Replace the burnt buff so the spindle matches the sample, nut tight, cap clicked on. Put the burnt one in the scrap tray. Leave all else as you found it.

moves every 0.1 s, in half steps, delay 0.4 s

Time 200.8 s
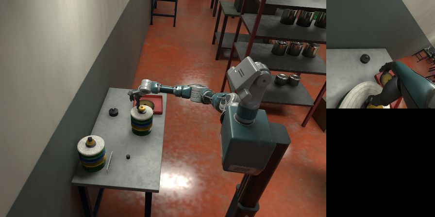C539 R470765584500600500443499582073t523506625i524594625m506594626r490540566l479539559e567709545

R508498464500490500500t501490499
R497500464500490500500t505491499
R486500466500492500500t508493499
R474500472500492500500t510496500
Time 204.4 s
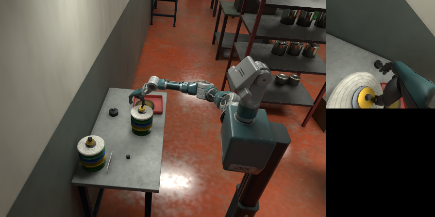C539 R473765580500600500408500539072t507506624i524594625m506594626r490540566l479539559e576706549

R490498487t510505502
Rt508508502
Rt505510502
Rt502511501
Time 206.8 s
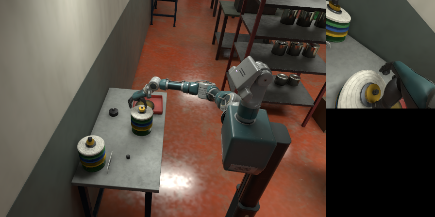C539 R474766574500600501401500512084t507495623i524594625m506594626r490540566l479539559e577706550

R471498512499492502500t497510501
R482498523500492500500t495511501
R494496532502492501500
R507496535502492501500t491503501
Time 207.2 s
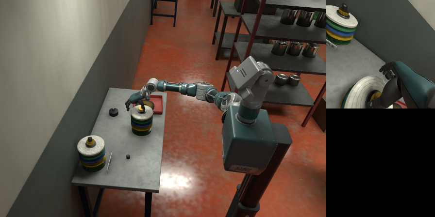C539 R469766568501600501400501505088t522491623i524594625m506594626r490540566l479539559e572708548

R524498531502492501500t489498500
R537500521502490501500t488494500
R546502508501490498500t490490499
R543500489501492498500t495487499
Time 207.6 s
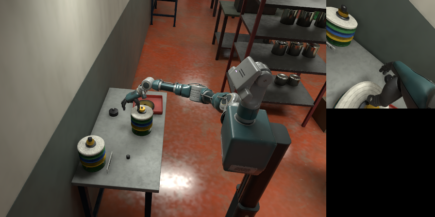C539 R463766571500600500400500499074t525505624i524594625m506594626r490540566l479539559e565709545

R537498472500492500500t500487499
R524498462500492500500t503492499
R509498461500492500500t505495499
R494498461500492500500t505499500
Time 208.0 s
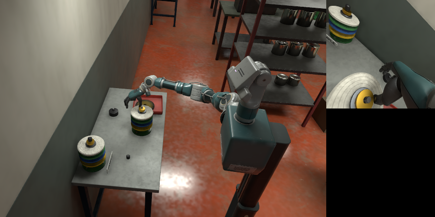C539 R469766577500600500400500493070t510509625i524594625m506594626r490540566l479539559e568708546

R482498465500492500500t505502501
R471498471500492500500t506505501
R464498483499492502500t504508501
R463500500499492502500t500511501
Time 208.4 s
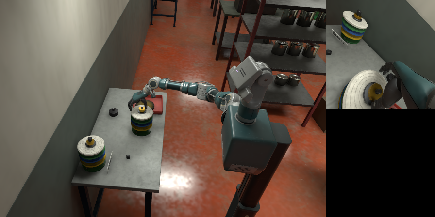C539 R475766570500600501401500487084t510495623i524594625m506594626r490540566l479539559e575708549

R467498519500492500500t495510501
R482498529500490500500t492508501
R498498536502490501500t490503501
R516498535502492501500t492499500
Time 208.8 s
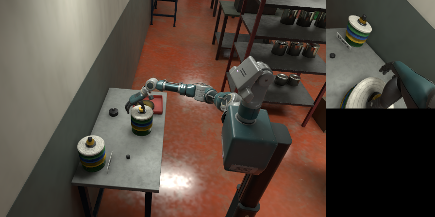C539 R470766565500600500402500481086t521493623i524594625m506594626r490540566l479539559e570709546

R529498529502492501500t492494499
R537498515500490500500t496492499
R544500503501492498500t500489499
R540498486500492500500t502492499
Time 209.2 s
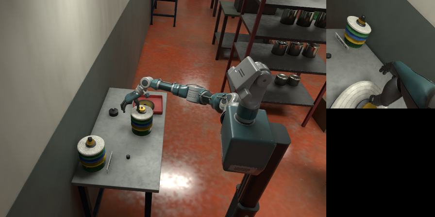C539 R463767569500600500403500475071t519508625i524594625m506594626r490540566l479539559e561709543

R533498472500492500500t504494500
R521498474500494500500t505497500
R510498485t505499500
Rt504501500
